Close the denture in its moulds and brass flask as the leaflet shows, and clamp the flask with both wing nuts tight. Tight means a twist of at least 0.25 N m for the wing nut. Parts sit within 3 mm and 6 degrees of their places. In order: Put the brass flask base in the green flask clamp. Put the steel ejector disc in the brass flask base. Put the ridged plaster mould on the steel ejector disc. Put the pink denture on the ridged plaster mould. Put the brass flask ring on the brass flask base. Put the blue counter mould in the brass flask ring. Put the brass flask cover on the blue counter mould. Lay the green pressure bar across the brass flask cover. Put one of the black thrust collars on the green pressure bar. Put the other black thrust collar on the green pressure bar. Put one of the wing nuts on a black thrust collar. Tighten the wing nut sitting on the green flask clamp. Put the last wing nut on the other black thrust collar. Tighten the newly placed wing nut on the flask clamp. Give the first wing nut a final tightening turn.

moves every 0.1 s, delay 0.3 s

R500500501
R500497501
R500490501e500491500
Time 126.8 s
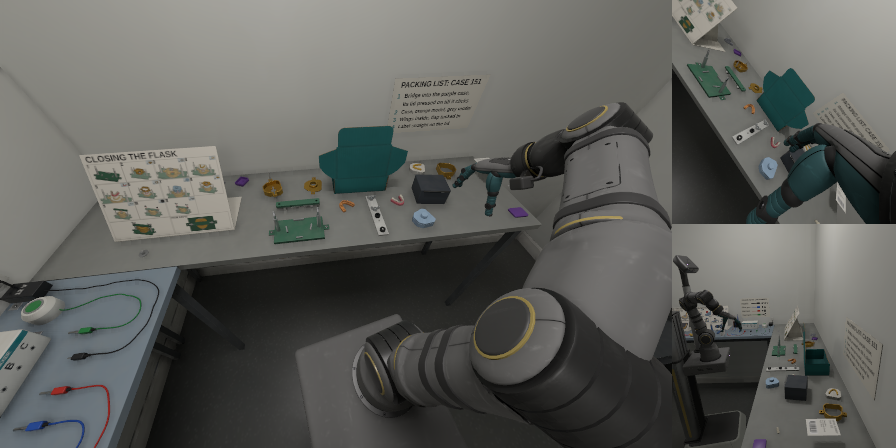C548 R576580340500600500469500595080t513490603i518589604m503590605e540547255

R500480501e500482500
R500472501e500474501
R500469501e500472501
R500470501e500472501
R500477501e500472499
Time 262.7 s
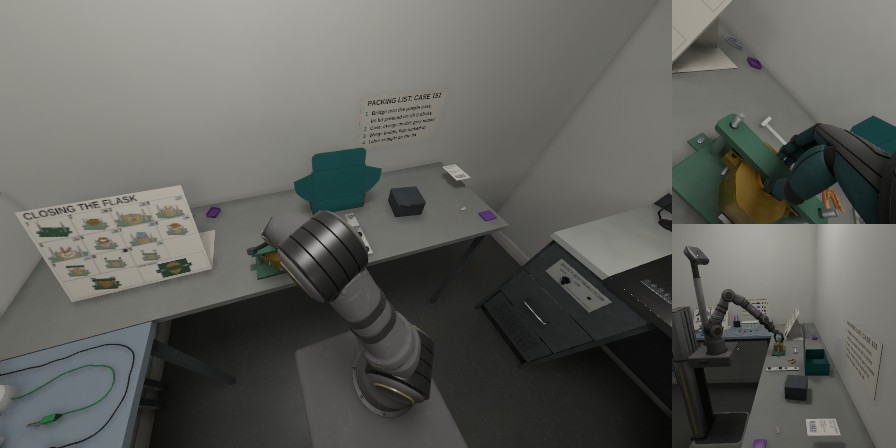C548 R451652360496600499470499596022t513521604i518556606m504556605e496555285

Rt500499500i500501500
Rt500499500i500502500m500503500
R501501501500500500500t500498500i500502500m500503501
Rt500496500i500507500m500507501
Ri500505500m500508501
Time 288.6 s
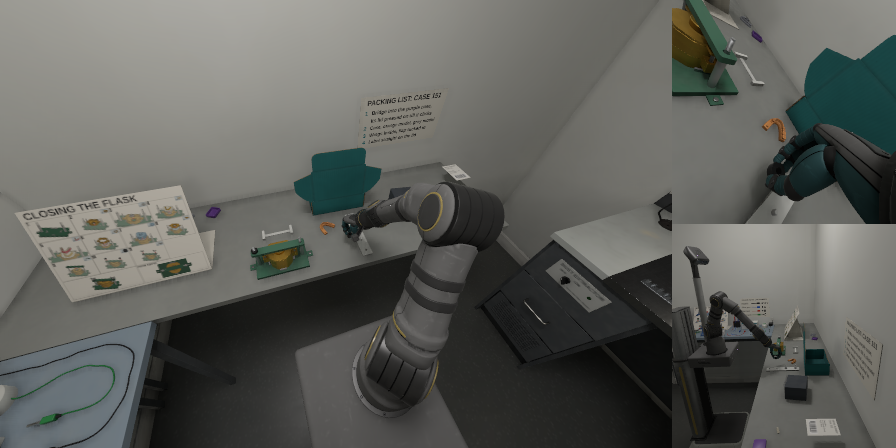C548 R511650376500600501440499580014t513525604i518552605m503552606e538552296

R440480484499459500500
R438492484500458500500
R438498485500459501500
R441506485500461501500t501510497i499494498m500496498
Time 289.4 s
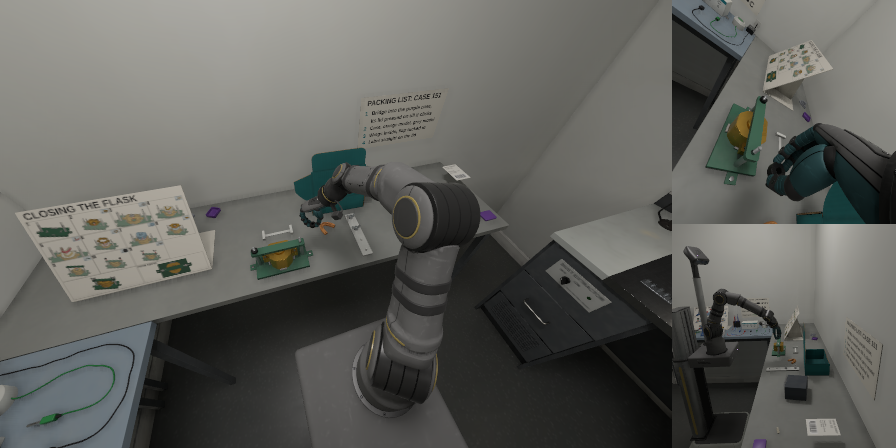C548 R477633367500600500401500513014t513525604i518552606m504553605e531555303

Rt501512496i500492497
Rt501510497i499494498m500496499
hold
hold
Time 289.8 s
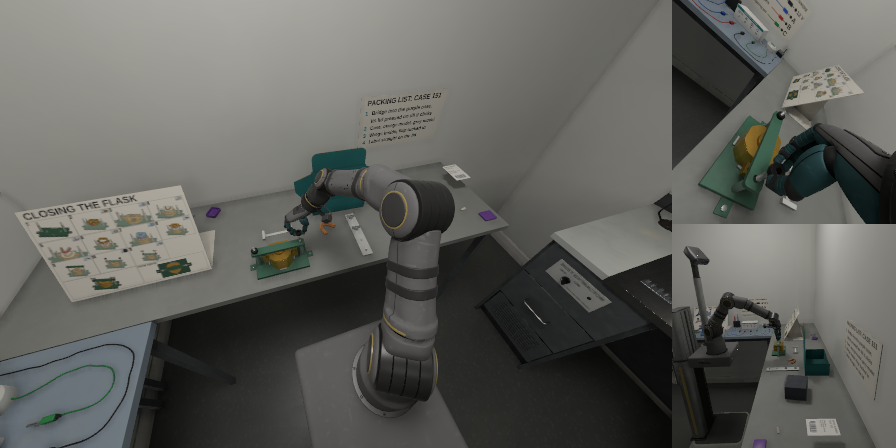C548 R469641365500600500400500494014t513526604i518552605m503552605e530559309

R501500500
R501501500499500500500
R502503500
R502505500498500500500
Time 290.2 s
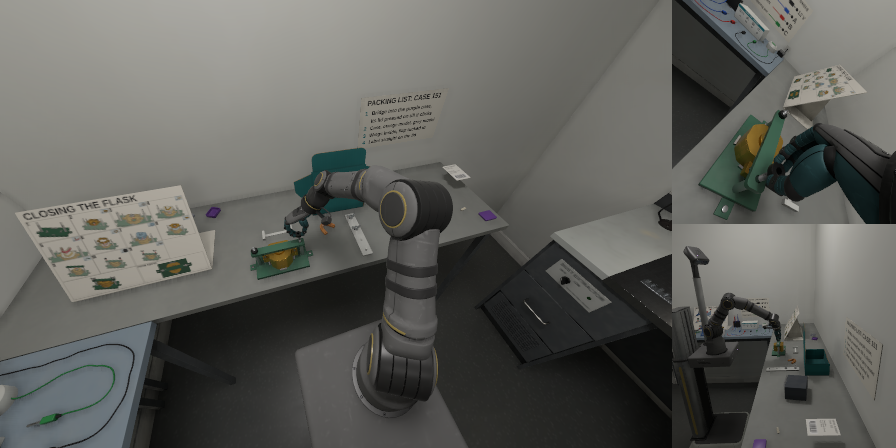C548 R469641365500600500400500494014t513525604i517552605m503553605e530559309

R502506500
R501506500
R500506500
R500506500
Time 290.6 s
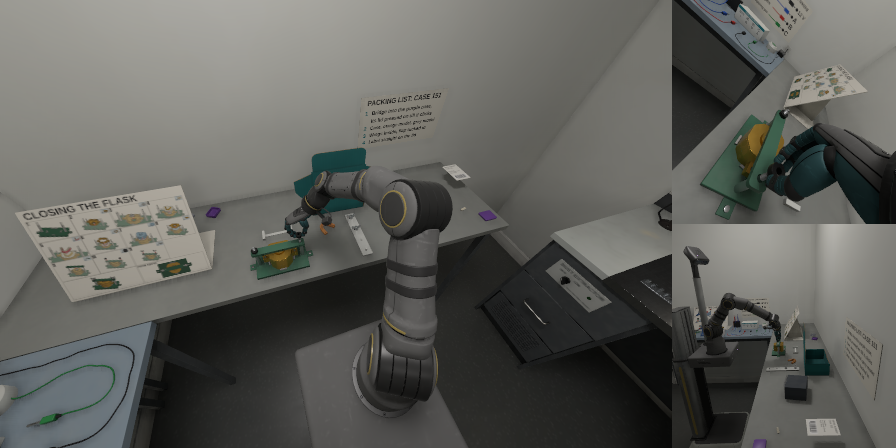C548 R469642365500600499400500494014t513525604i517552605m503552605e531560310

R500506500
R501506500
R501507500
R501507500
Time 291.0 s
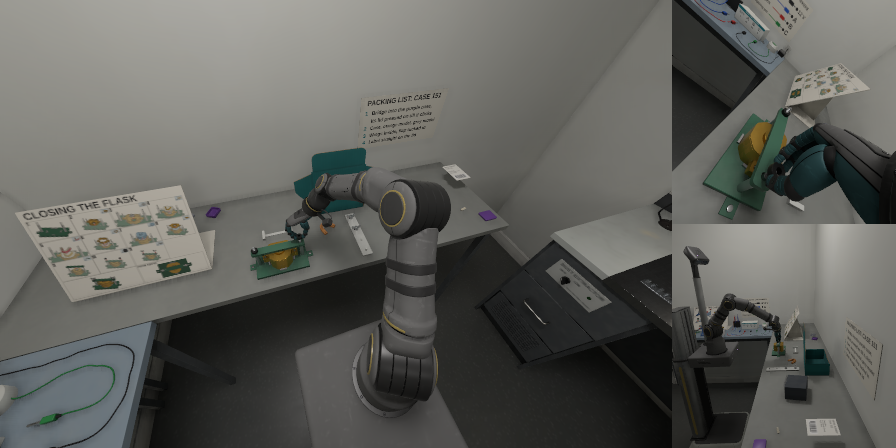C548 R469644365500600498400500494014t513525604i517552605m503552605e531561311

R500507500
R500506500
R500506500
R500506500
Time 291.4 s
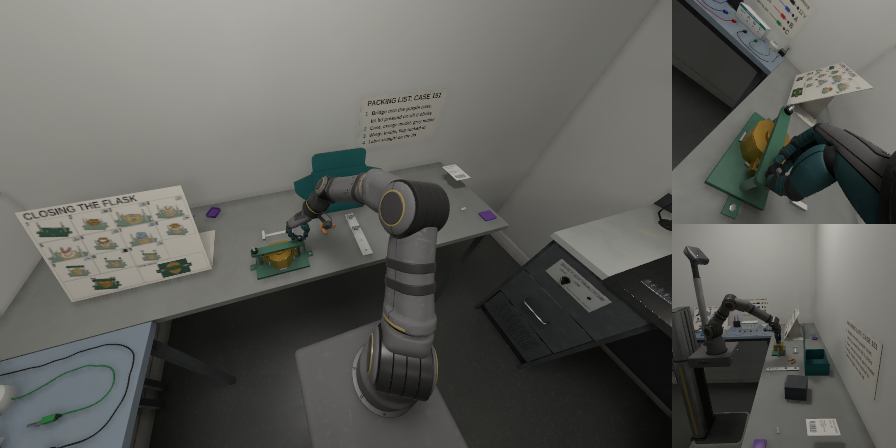C548 R469647364500600498400500494014t513525604i517552605m503552605e531561312

R501505500
R501504500
hold
hold
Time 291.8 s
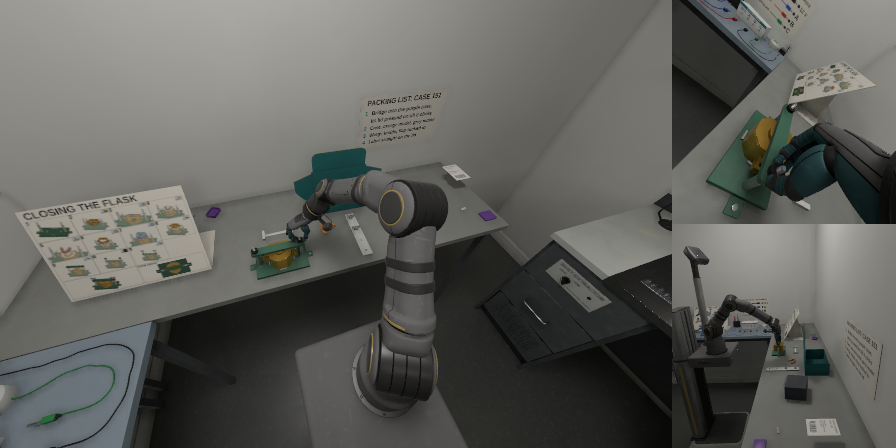C548 R469649364500600498400500494014t513525604i517552605m503552605e531562313

Rt500508498i500495499
Rt500503500i500498500m500499500
Rt500499500i500501500m500501500
Rt500499500i500502500m500502500
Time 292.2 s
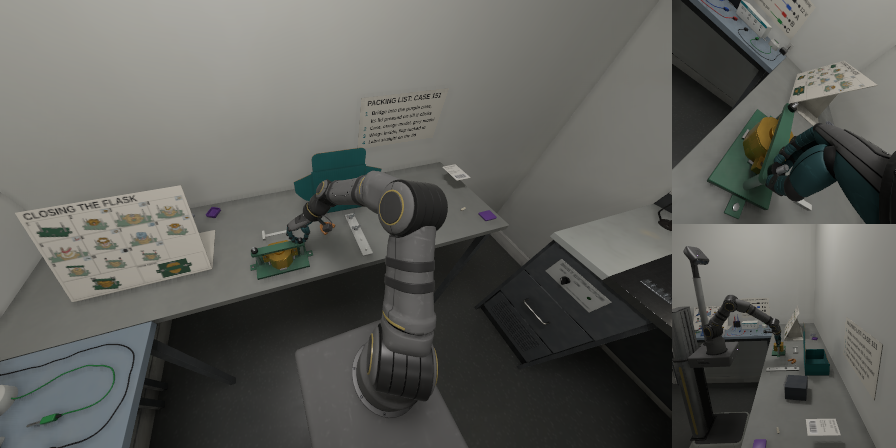C548 R469649364500600499400500494014t513525604i517552605m503552605e531562313

Rt500498500i500502500m500502500
Rt500498500i500503500m500503500
Rt500495500i500507500m500507500
Rt500496500i500508500m500507500
Ri500508500m501506500
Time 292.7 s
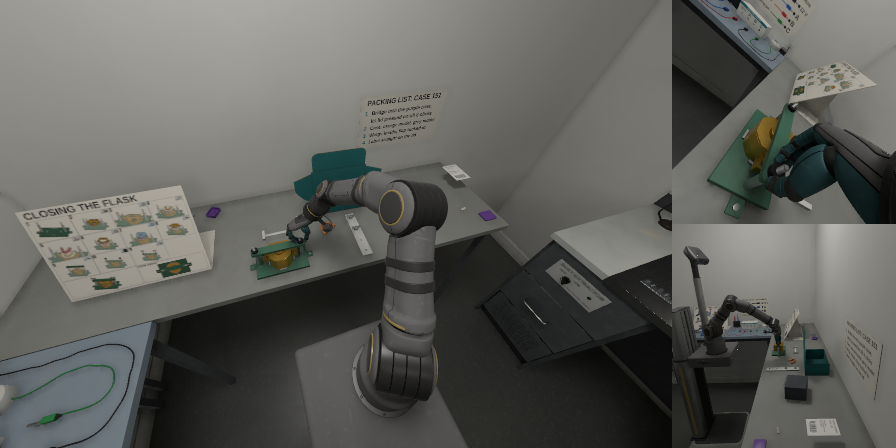C548 R469649364500600498400500494018t513523605i518553605m503554605e531562313

Ri500506500m501504500
R500498500
R500486500m500502501
R502473502500502500500m500501501
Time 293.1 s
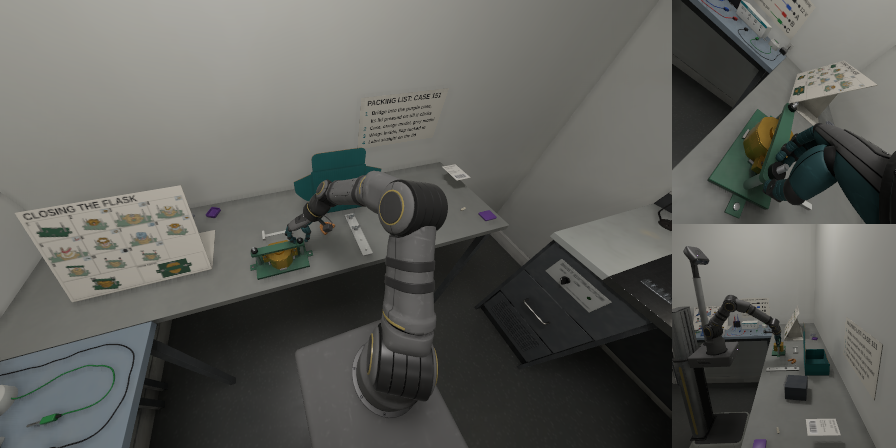C548 R469649364500600498400500494028t513519605i518560605m503560605e531562313

R514462509500510500500i500498500m500498500
R529460518500520500500i500497500
R544471527500531500500
R554484533500537500500m500499500
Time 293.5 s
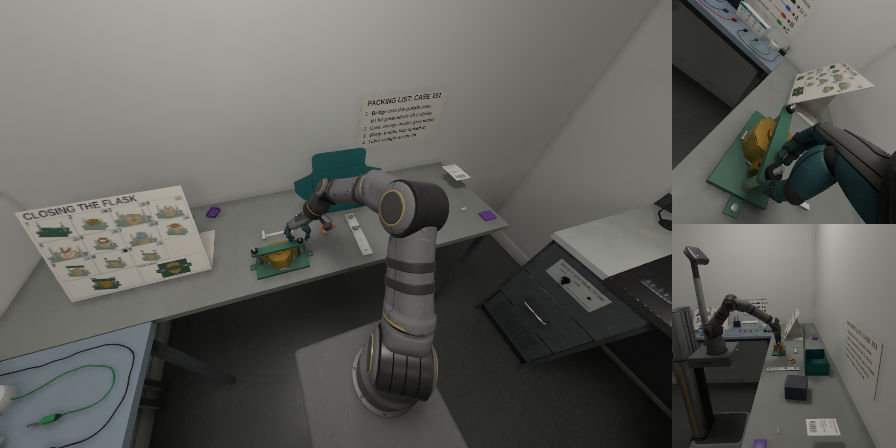C548 R470645365500600499400500495031t512519605i518563605m504563606e531560310

R558498535500541500500
R559507536500542500500
R558514536501543500500
R557519535501543499500
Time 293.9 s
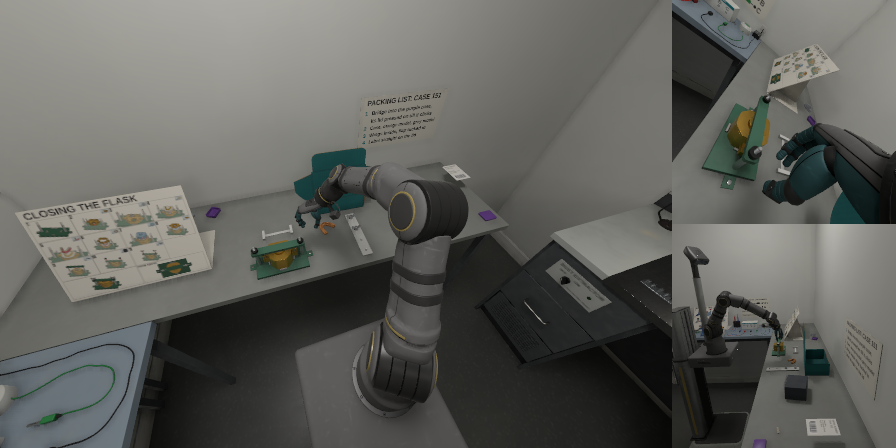C548 R483636373499600499404500528029t512519605i518560605m504560605e534555303

R556524534501543499500
R555529533501542499500
R552532532501541499500
R547534530501538499500
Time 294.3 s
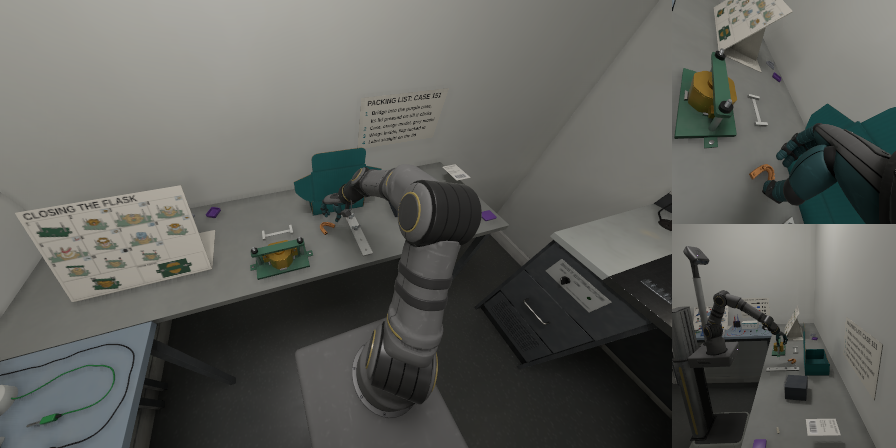C548 R501640384499600499427500569029t512519605i518560605m504560605e535555302

R534534521501528499500
R519533512
R508524505
R502514502500502500500
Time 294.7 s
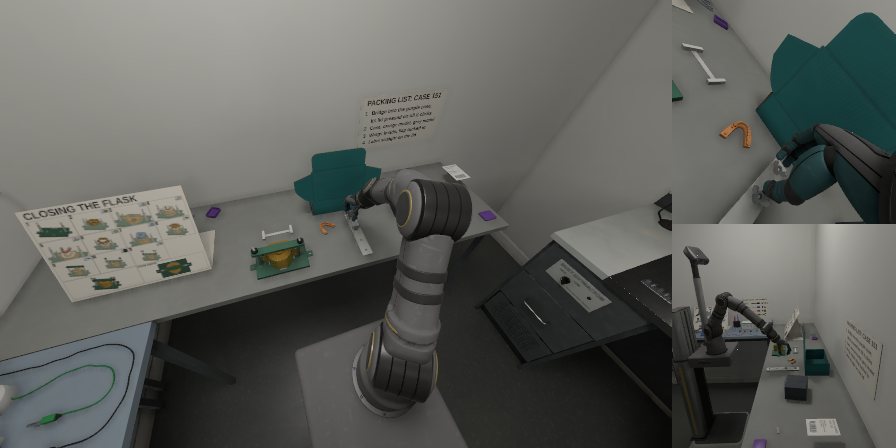C548 R518650394499600500464500593029t513519605i518560605m504560605e534559308

hold
hold
hold
hold
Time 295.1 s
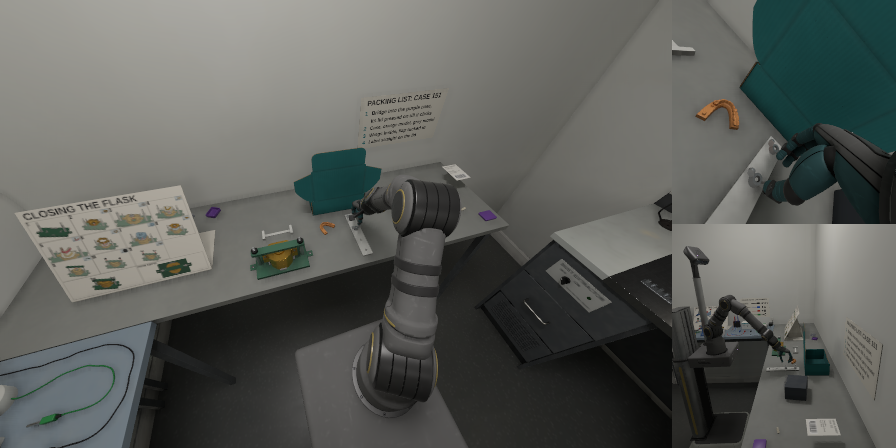C548 R521658396499600500473500596029t513519605i518560605m504560605e535561311

R500508500500499499500
R500516500
R500523500
R500525500
R500523500
